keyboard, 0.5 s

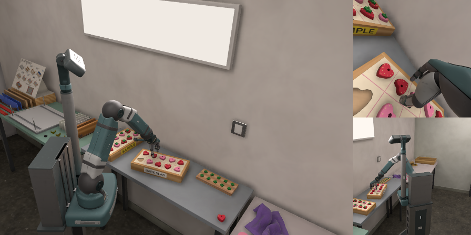R -79 998 1425, 10 99 -4, 38 0 92, 30, tips 16 15 125, 15 76 126, 7 44 65. Camera 1081, 3 46 89, 100 -6 0

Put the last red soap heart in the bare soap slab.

> d76 r15 s90 k2 e7 l4 z2 thumb -1 1 0 middle 0 0 5
